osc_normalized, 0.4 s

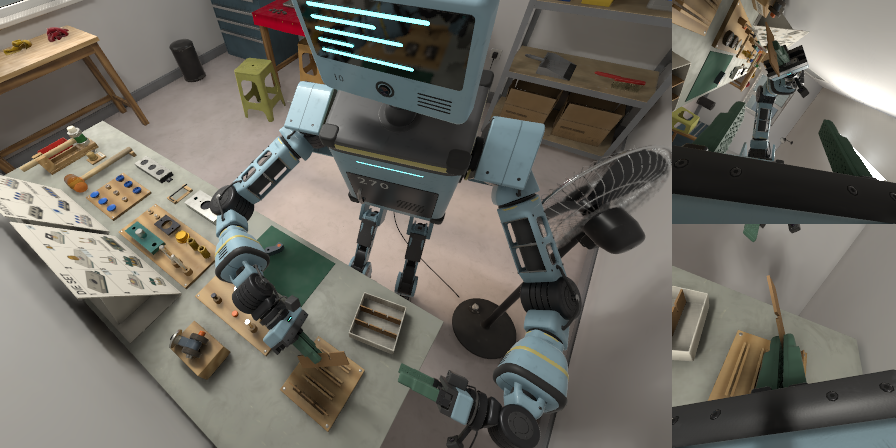R 581 -29 159, 25 83 -49, 84 7 54, 2. L 552 168 208, -6 -100 2, 37 0 93, 84. Base. Camera 701 126 902, -53 -28 -80, -39 92 -7

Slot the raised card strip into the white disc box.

[-0.095, 0.005, 0.118, 0.230, -0.313, 0.233, 1.00, -0.017, -0.225, 0.016, 0.000, 0.000, 0.000, 0.59, 0.000, 0.000, 0.000]
